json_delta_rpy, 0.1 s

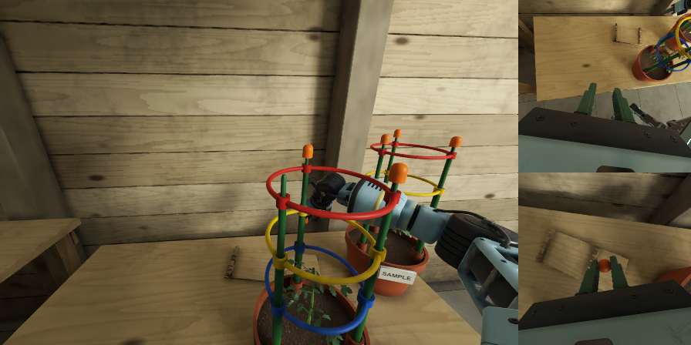R 571 -604 893, 49 -15 -86, -23 -97 4, 21. L 466 110 1195, 34 -46 -82, -80 -59 0, 30. Base. Head -40 19. Camera 201 -60 1307, 72 -61 -33, -64 -77 0

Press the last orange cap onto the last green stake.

{"right": {"position": {"x": -2.1, "y": 7.5, "z": 26.5}, "rotation": {"roll": 0.0, "pitch": 0.8, "yaw": 3.3}, "grip": 0.01}}
